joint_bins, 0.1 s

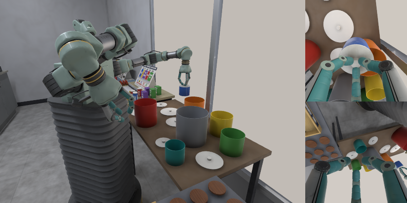R joints 121 -16 99 109 19 140 -57, 428 -309 365, 17 47 -87, -14 88 45, 28, tips 0 -22 146, 19 11 147, -19 11 147. L joints 105 68 -96 75 -127 122 25, 479 536 263, 0 -3 -100, 50 87 -3, 14, tips 0 14 145, 13 -8 145, -14 -8 145. Torso joints 355. Base. Camera 709 -743 589, -35 87 -34, 93 36 -3

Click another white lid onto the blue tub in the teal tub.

128 128 128 128 128 128 128 51 128 128 128 128 128 128 128 128 128 127 126 130 136 128 129 137 28 128 128 128 128 128 128 128 128 128 128 128 128 128
